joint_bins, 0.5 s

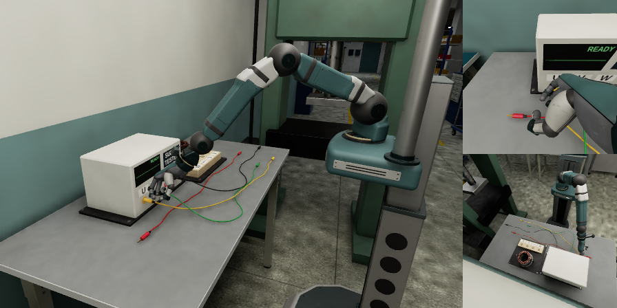R joints -38 58 84 -1 64, 593 462 99, -9 61 -78, 96 -17 -24, 14, tips 17 27 107, 17 67 108, 6 44 74. Torso joints 707. Base. Camera -16 1090 572, 45 -83 -34, -87 -49 2

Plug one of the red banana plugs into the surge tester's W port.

116 149 109 116 69 38 128 128 128 128 128 128 128 128 128 128 128 128 128
